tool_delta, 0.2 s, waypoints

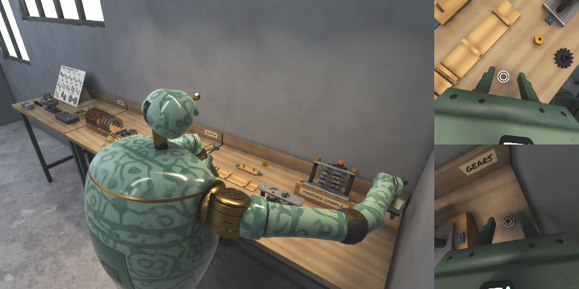R 624 738 759, 38 87 33, 66 0 -75, 50. L -22 742 995, 49 87 -8, -14 -1 -99, 50. Base. Camera 1648, -1 49 87, 100 2 0

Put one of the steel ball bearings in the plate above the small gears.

R498500504500501500500 L500500500500500500500 B500500500
